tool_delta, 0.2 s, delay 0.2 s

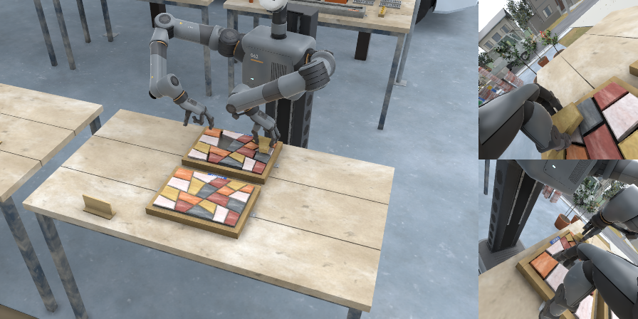R -178 1123 1637, 0 100 -1, 99 0 -12, 94, tips 16 -8 123, 29 102 125, 6 102 125, -13 40 65. L 103 1137 1530, 2 100 -1, -95 2 30, 45, tips 16 -14 124, 26 -75 125, 6 -76 124, -14 -42 56. Base. Camera 1190, 0 63 78, 100 0 0

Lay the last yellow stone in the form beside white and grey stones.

R537431498500500500501t500500500i500500501m500500500r500500502 L498600497498500510486t503483497i499509499m500508498r500499500 B500500500
